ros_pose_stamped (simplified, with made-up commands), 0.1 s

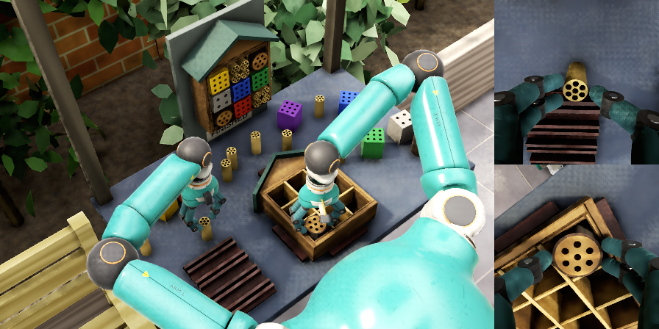R 333 -102 87, 0 1 -100, 49 87 1, 50, tips 0 -34 145, 12 33 147, -12 34 147. L 515 94 80, -1 2 -100, -5 -100 -2, 26, tips 0 22 145, 12 -22 147, -12 -21 147. Base. Camera -215 451 1222, 54 -36 -76, -61 -79 -5
right_pose: {position: {x: 0.3327, y: -0.1022, z: 0.0870}, orientation: {x: 0.256, y: 0.967, z: 0.004, w: 0.001}}
right_gripper: {position: 0.0502}
right_thumb: {thumb_x: 0.0000, thumb_y: -0.0340, thumb_z: 0.1453}
right_index: {index_x: 0.0115, index_y: 0.0330, index_z: 0.1465}
right_middle: {middle_x: -0.0115, middle_y: 0.0336, middle_z: 0.1465}
left_pose: {position: {x: 0.5154, y: 0.0944, z: 0.0798}, orientation: {x: -1.000, y: 0.026, z: 0.004, w: 0.011}}
left_gripper: {position: 0.0264}
left_thumb: {thumb_x: 0.0000, thumb_y: 0.0220, thumb_z: 0.1454}
left_index: {index_x: 0.0115, index_y: -0.0215, index_z: 0.1467}
left_middle: {middle_x: -0.0115, middle_y: -0.0214, middle_z: 0.1467}
base: {forward: 0.0000, left: 0.0000, turn_left: 0.000}

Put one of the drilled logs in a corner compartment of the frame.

right_pose: {position: {x: 0.3367, y: -0.1054, z: 0.1010}, orientation: {x: 0.256, y: 0.967, z: 0.005, w: 0.002}}
right_gripper: {position: 0.0601}
right_thumb: {thumb_x: 0.0000, thumb_y: -0.0400, thumb_z: 0.1453}
right_index: {index_x: 0.0115, index_y: 0.0390, index_z: 0.1465}
right_middle: {middle_x: -0.0115, middle_y: 0.0386, middle_z: 0.1465}
left_pose: {position: {x: 0.5154, y: 0.0944, z: 0.0718}, orientation: {x: -1.000, y: 0.025, z: 0.003, w: 0.011}}
left_gripper: {position: 0.0175}
left_thumb: {thumb_x: 0.0000, thumb_y: 0.0170, thumb_z: 0.1454}
left_index: {index_x: 0.0115, index_y: -0.0165, index_z: 0.1467}
left_middle: {middle_x: -0.0115, middle_y: -0.0165, middle_z: 0.1467}
